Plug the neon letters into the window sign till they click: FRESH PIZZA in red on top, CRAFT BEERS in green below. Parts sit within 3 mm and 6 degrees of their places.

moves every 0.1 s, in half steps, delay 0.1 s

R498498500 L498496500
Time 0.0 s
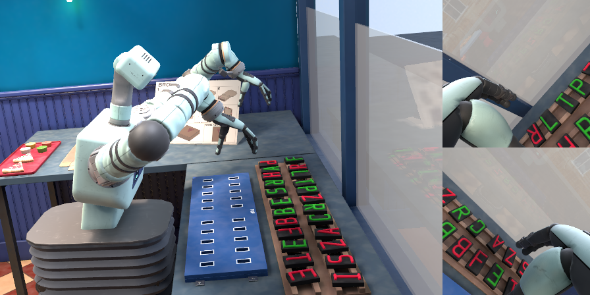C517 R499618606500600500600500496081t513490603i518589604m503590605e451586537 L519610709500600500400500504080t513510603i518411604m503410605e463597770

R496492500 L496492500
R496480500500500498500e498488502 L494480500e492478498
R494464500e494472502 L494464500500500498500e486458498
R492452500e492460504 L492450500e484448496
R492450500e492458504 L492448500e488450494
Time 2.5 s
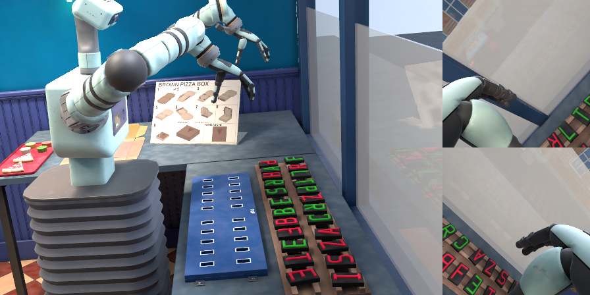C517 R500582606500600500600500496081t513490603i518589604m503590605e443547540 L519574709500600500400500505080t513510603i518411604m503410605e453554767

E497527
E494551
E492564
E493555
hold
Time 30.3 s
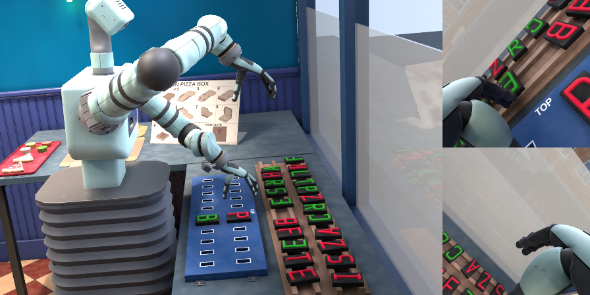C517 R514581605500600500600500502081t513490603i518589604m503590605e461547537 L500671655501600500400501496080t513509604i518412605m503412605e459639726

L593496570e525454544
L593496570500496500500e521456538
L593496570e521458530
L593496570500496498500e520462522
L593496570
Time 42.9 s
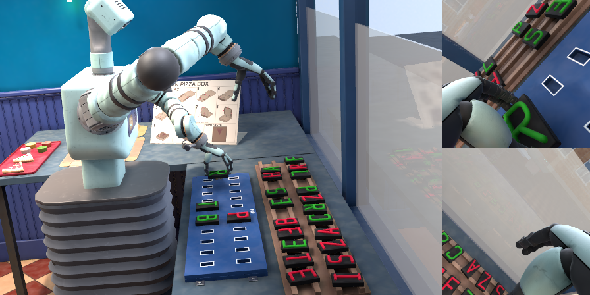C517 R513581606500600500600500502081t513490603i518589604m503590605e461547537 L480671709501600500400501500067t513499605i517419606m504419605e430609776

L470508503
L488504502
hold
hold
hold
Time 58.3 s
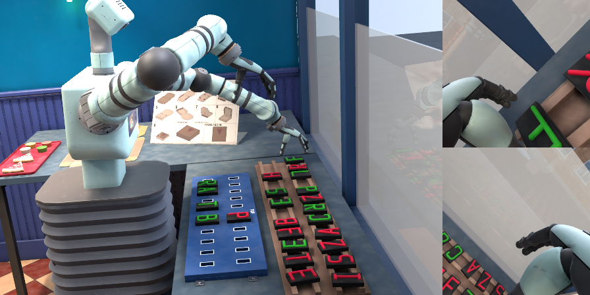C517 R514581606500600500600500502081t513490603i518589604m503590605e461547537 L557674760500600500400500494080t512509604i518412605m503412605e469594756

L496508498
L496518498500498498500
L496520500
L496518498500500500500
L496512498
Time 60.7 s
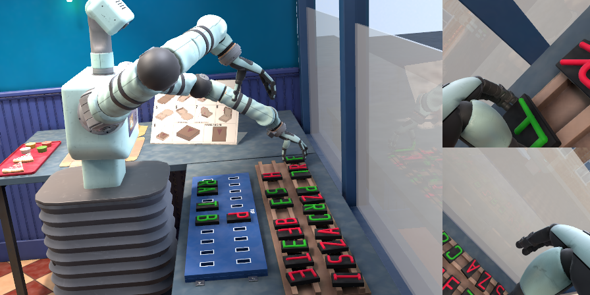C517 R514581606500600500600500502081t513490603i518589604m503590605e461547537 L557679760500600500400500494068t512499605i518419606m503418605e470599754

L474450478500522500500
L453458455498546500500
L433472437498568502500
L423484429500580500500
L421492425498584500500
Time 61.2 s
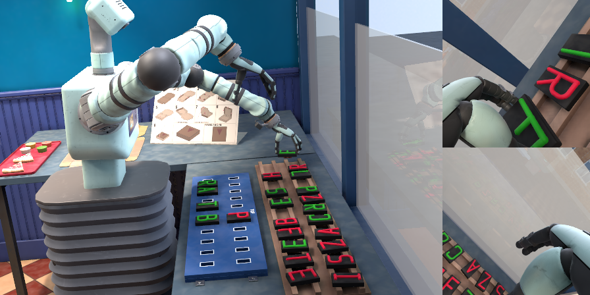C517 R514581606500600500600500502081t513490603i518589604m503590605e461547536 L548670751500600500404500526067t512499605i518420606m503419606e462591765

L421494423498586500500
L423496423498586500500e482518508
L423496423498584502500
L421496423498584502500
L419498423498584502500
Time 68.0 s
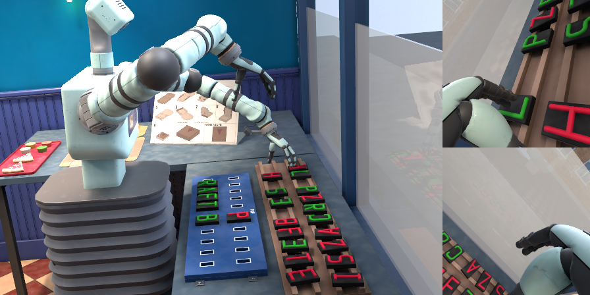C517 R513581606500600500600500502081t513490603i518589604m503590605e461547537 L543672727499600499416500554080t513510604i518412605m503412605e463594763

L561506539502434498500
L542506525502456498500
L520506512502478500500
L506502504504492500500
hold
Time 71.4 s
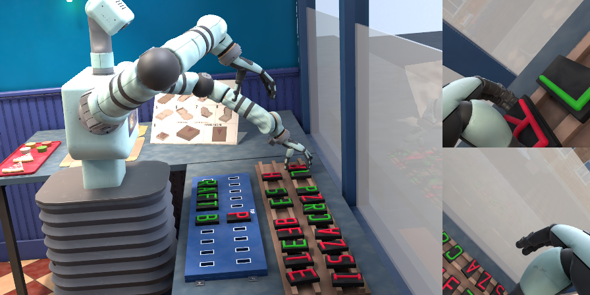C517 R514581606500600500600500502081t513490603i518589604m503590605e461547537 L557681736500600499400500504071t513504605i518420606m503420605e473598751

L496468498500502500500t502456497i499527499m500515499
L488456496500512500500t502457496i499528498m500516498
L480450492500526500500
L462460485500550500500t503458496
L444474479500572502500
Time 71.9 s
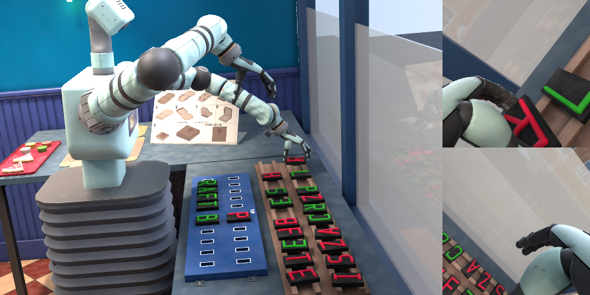C517 R514581606500600500600500502081t513490603i518589604m503590605e461547537 L555672734500600500402500519068t512501606i517421606m503420605e470593756

L438486475500584500500
L436492473498590500500
L436496475498592500500
L436498473498592500500e496528494
L436498471500590502500e508518486
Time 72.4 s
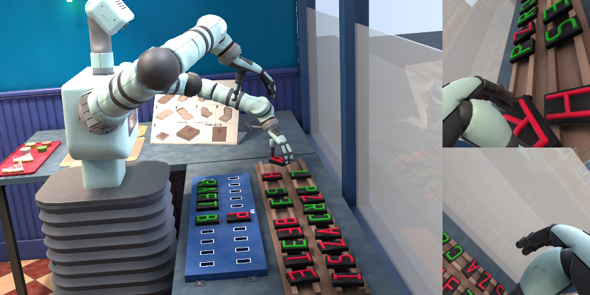C517 R513581606500600500600500502081t513490603i518589604m503590605e461547537 L538670728500600500445500584068t513501606i517421606m503421605e461599763

L436496471500590502500e514514482
L436498473500590502500e518510480
L436498473498590502500e520508476
L436498475500590502500e522506476
L436498473500590502500t501458496i500528498m501516499e522502476
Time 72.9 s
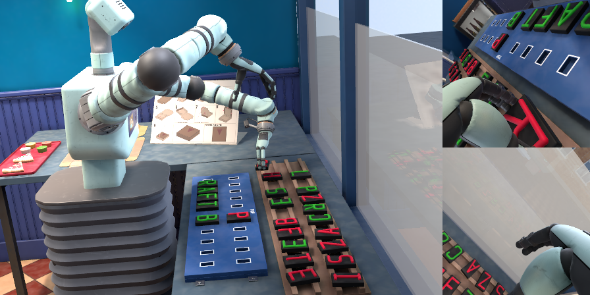C517 R514581606500600500600500502081t513490603i518589604m503590605e461547537 L522670721500600500526500597068t513501606i517421606m503421605e464602760

L436498473500590502500
L436496473500590502500
L436500473500590502500
L438504475500588502500
L444510477502580500500
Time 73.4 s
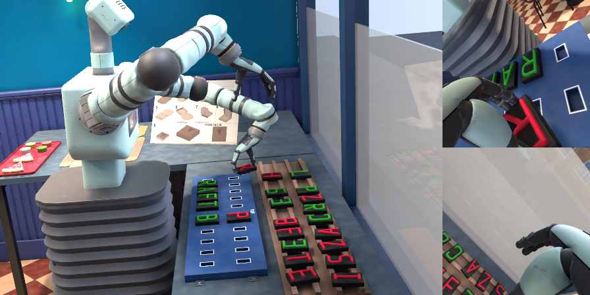C517 R514581606500600500600500502081t513490603i518589604m503590605e461547537 L505670714500600500589500545068t512501606i518421606m504420605e468602755

L452512481500568500500
L466512487500544502500
L482508492500522502500
L492504496500510502500
hold
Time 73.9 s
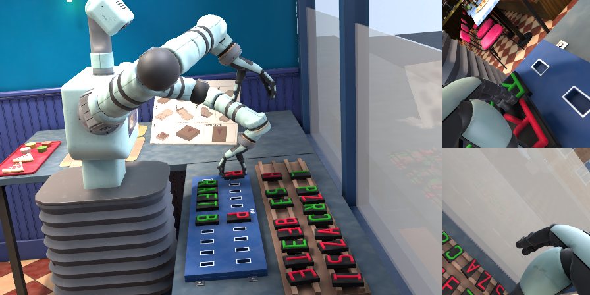C517 R514581606500600500600500502081t513490603i518589604m503590605e461547537 L496673710500600500600500502068t512501606i518421606m504420605e469605752

hold
L498496500
hold
hold
L498496502t503459496
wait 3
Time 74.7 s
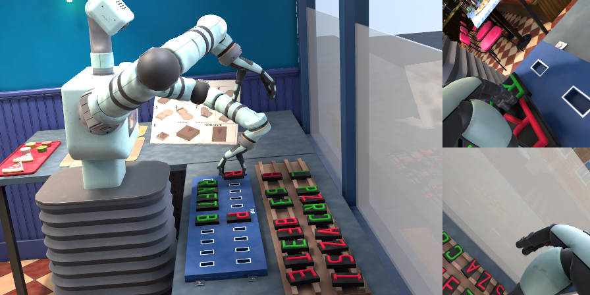C517 R514581606500600500600500502081t513490603i518589604m503590605e461547537 L496673710500600500600500501068t512501606i518421606m504421605e469605752

L498510500500496498500
L498520500500494498500
L498520500
L496514500
L498512500
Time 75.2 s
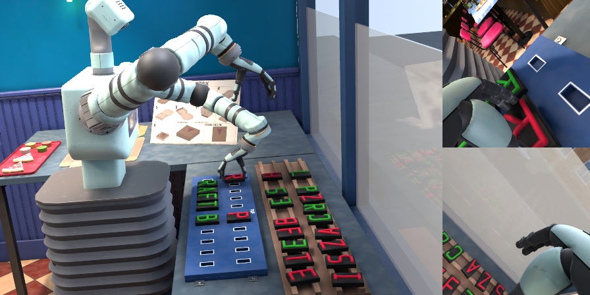C517 R514581606500600500600500502081t513490603i518589604m503590605e461547537 L496677710500600500600500504068t512501606i518422606m504421605e469607752

L498510500
L498510500
L498512500
L498512500
L498514502
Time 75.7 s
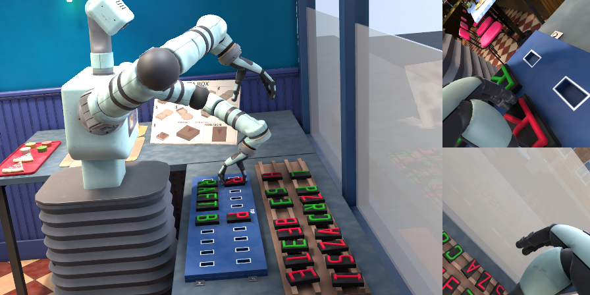C517 R513581606500600500600500502081t513490603i518589604m503590605e461547537 L496680710500600500600500504068t512501606i518421606m504421605e468610751

L498516502
L500520502t502457496m500515499
hold
hold
hold
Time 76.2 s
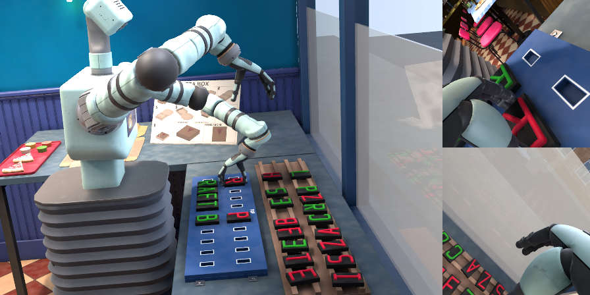C517 R513581605500600500600500502081t513490603i518589604m503590605e461547537 L496681710500600500600500504068t513501605i518421606m504421605e469610750

L498508502t501478501i499514501m500508500
L498500500t500501500i500501500m500501500
L498496500i500499500m500499500
L498492500t500501500i500499500m500499500
L498484500t500501500i500499501m500499501
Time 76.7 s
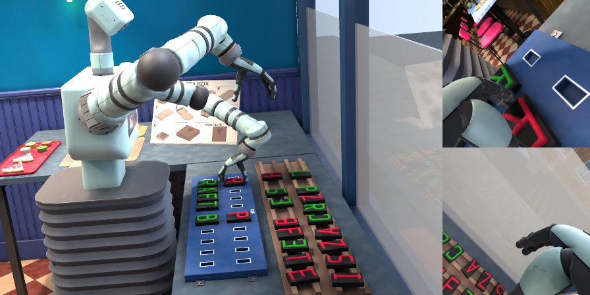C517 R514582606500600500600500502081t513490603i518589604m503590605e461547537 L496681710500600500600500504072t513504605i519419605m504419605e469610750

L496474502500498498500t500502499i500498500m500498500
L496460506500488498500t500504499i500495499m500493500
L498452512500474500500i499495499m499494500
L498454524500450500500t500503499
L497460536498426500500
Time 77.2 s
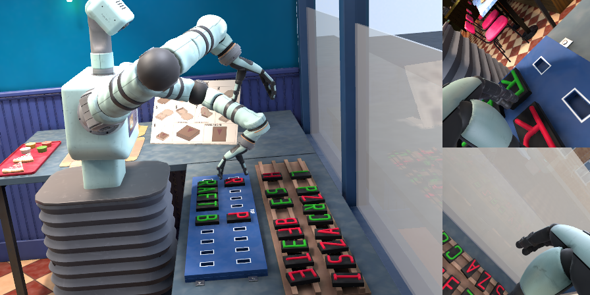C517 R514581605500600500600500502081t513490603i518589604m503590605e461547537 L496673712501600500599499514080t513507604i518413605m504412605e467605755

L497468544498414500500t500501500
L497474546498412500500t500501500
L495476544498410502500t500501500e435468553
L495476544500410502500
L497474544500412500500
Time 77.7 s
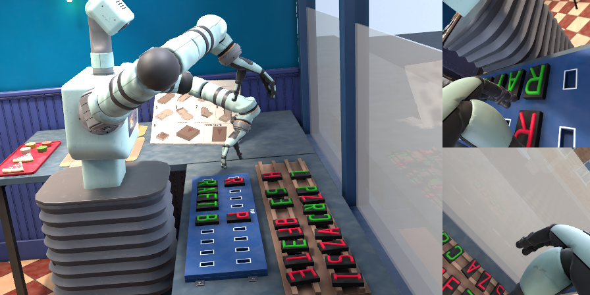C517 R513581606500600500600500502081t513490603i518589604m503590605e461547537 L496665723501600500560500580080t513509604i518413605m503411605e452596771

L497476542498412498500
L497476542498410498500
L497476542500410500500
L497474542500412500500
L497474542498412498500
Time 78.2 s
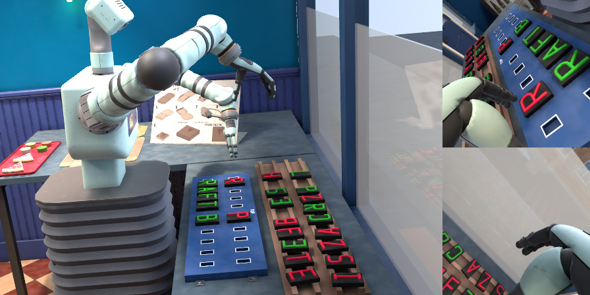C517 R513581606500600500600500502081t513490603i518589604m503590605e461547537 L495659735500600501479499598080t513509604i518413605m503411605e432584781

L497476542500410498500
L497476542500412500500
L499476536498422498500
L497478530498430498500
L497480530500434500500
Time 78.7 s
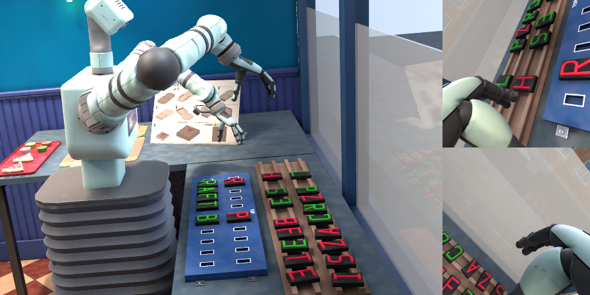C517 R513581606500600500600500502081t513490603i518589604m503590605e461547537 L495653747500600501414500552080t513509604i518413605m503411605e420567781

L499480532500434500500
L500482528500440498500
L500486518500460498500
L500492506500482498500
L500496502500494498500
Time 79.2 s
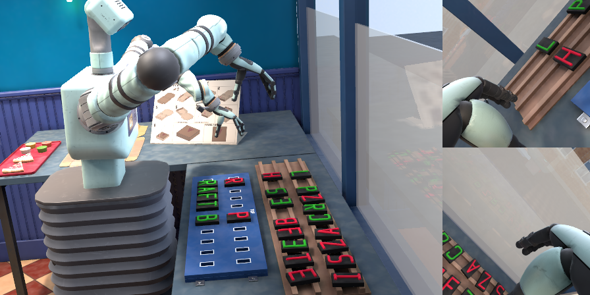C517 R514581606500600500600500502081t513490603i518589604m503590605e461547537 L495649754500600500400500501080t513509604i518413605m503411605e417562780

L498496500500498500500
hold
hold
L498498498
R496500504504500502500
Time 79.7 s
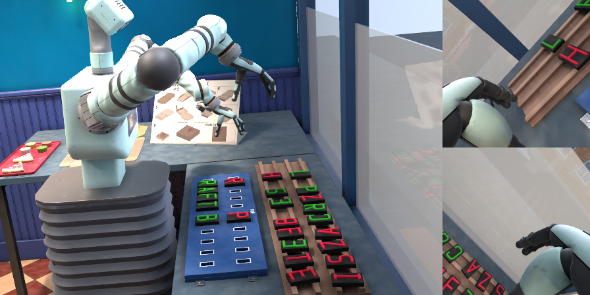C517 R514581606500600500600500502081t513490603i518589604m503590605e461547537 L495649754501600500400501498080t513509604i518413605m503411605e417562780

R494506516514500506500
R491512532526500512500
R487516546538502519500e510520498
R483516560552504525500e510526496
R479508572563508533500e514538494
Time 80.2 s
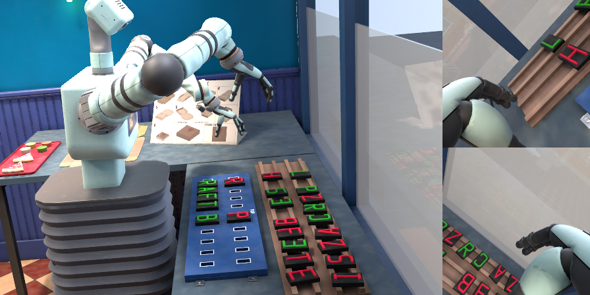C517 R511585615489597523599511502081t513490603i518589604m503590605e463550537 L495649754501600500400501498080t513509604i518413605m503411605e417562780

R475496580575514543500e516546494
R477478582587520554500e516558492
R483454578599526566500e512564490
R499430562609534580500e506570486
R523410534614540594500e504578488
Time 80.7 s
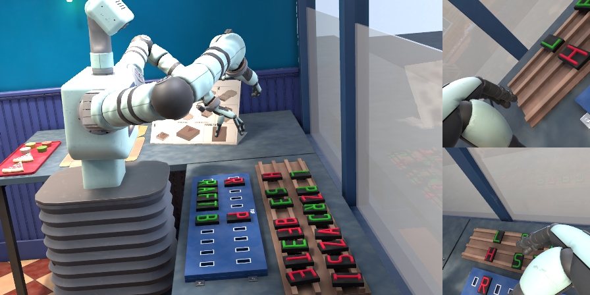C517 R506577639464538585583554511081t513490603i518589604m503590605e467563535 L495649754501600500400501498080t513509604i518413605m503411605e417562780

R554400499620544608500e498586486
R589406454626548618500e490588486
R620430402630550626500
R643474354632550632500
R647530317636550632500
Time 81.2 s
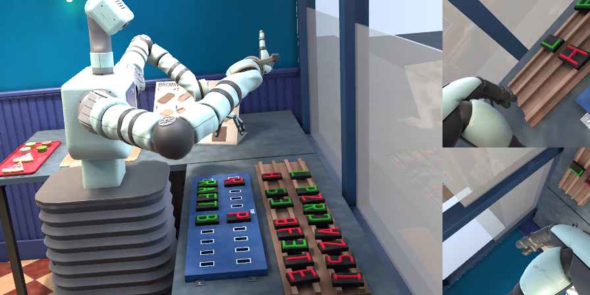C517 R531551627532427561521568570081t513490603i518589604m503590605e465584532 L495649754501600500400501498080t513509604i518413605m503411605e417562780

R632590294638554628500
R602646284638558622500
R560688291634560614500
R515712310626564604500
R473716338616566594500
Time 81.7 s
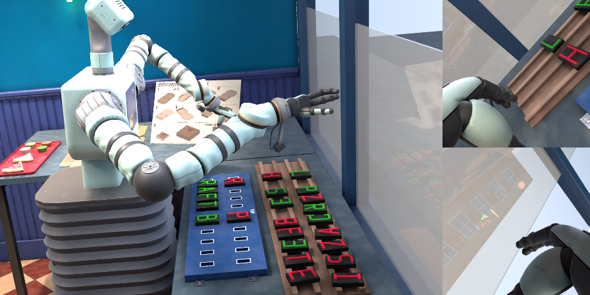C517 R560589569592505460540476589081t513490603i518589604m503590605e453607528 L495649754501600500400501498080t513509604i518413605m503411605e417562780

R440702371607566584500
R422678403595562574500
R411650430581558565500e456538503
R413620450569550557500e462534505
R421592469557542547500e468528505
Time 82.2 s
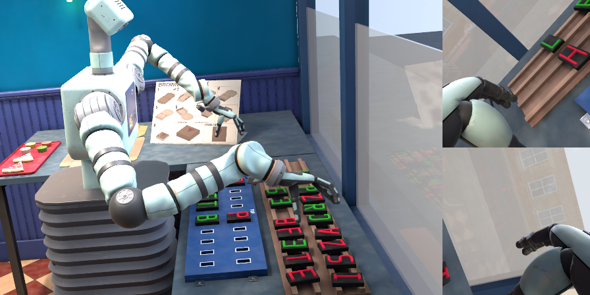C517 R541641541531590471595474519081t513490603i518589604m503590605e438621527 L495649754501600500400501498080t513509604i518413605m503411605e417562780

R430568479543536537500e474522506
R444548487532526529500e480516506
R462530493522518518500e488510504
R480514498512510510500e496504502
hold
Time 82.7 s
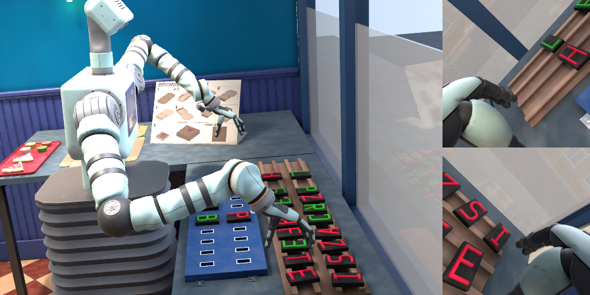C517 R525656537501600499599499489081t513490603i518589604m503590605e430626528 L495649754501600500400501498080t513509604i518413605m503411605e417562780

hold
hold
hold
R496496500
R496494500
hold
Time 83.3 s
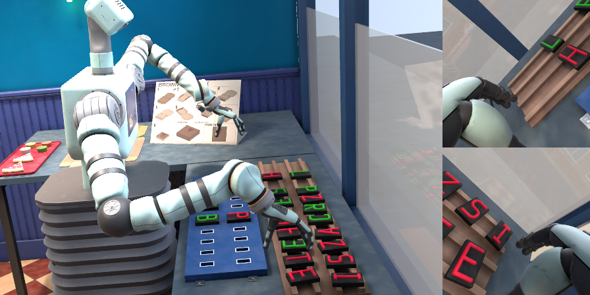C517 R525656537500600500599500489081t513490603i518589604m503590605e430626528 L495649754501600500400501498080t513509604i518413605m503411605e417563780

hold
R508498500t500501500i500499500m500499500
R520500500t500503501i500498501
R542510501t500509503i500494502m500496501
R564522499t499500500i500500501m500499500
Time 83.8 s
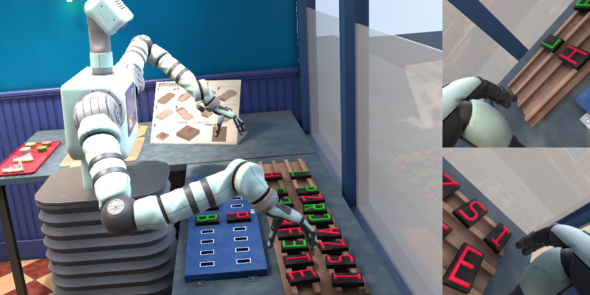C517 R528657537500600500599500489081t513491604i518588605m503589605e432626529 L495649754501600500400501498080t513509604i518413605m503411605e417563780

R574534501t500498500
R574540501t500496499
R574544501
R574544501
R566536501
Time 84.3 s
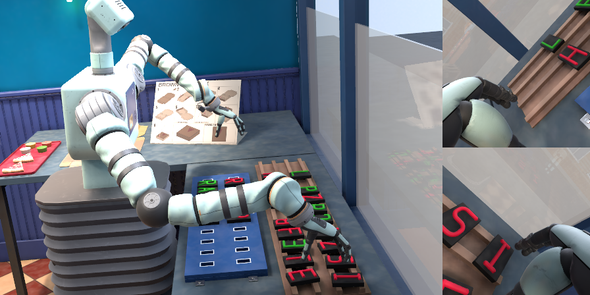C517 R549668537499600500599501489081t512491604i518586605m503588605e450627539 L495649754501600500400501498080t513509604i518413605m503411605e417562780

R556528501
R536518501
R516508502
R504502500
hold
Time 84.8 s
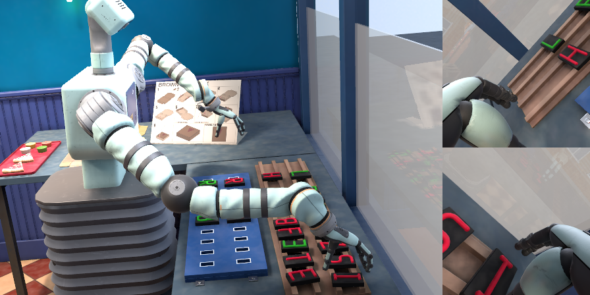C517 R559674538500600500599500489081t512491604i518586605m503588605e464623548 L495649754501600500400501498080t513509604i518413605m503411605e417562780

hold
hold
R500508500502502500500
R500520500
R498522500
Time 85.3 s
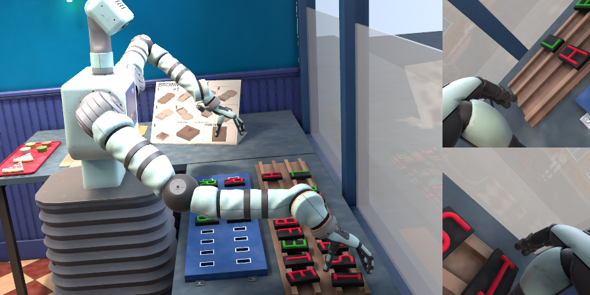C517 R560676538500600501599500488081t512491604i518586605m503588605e464623549 L495649754501600500400501498080t513509604i518413605m503411605e417562780

R496520500
R498514500
R498506500
R498500500
hold
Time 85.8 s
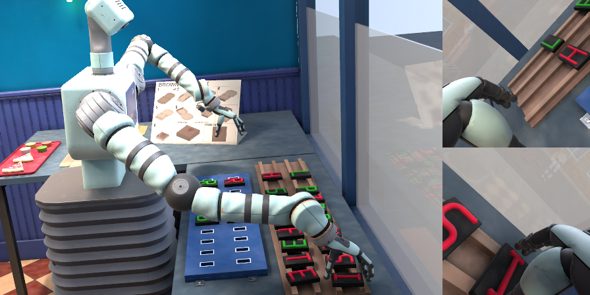C517 R560680538500600501599500488081t512491604i518586605m503588605e465624551 L495649754501600500400501498080t513509604i518413605m503411605e417562780

hold
R496500500t500502501i500499500m500497500
R496502500t500508501i500493500m500492500
R496502500t500512501i500490500m500488500
Rm500489500
R498496500t500505502i500500501m500499500
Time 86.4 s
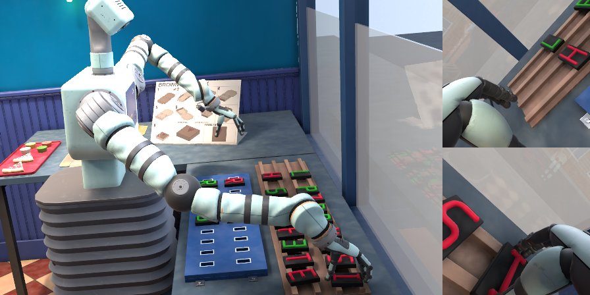C517 R560681538500600501599500488073t512495604i518580606m503581605e465624551 L495649754501600500400501498080t513509604i518413605m503411605e417562780

R498494500t501522503i499489502m500495500
R498482500t501539499i499476501m500489499
R496470502t502543497i499472499m500486499
R488456512t502542496i500471498m500484499
R476450528
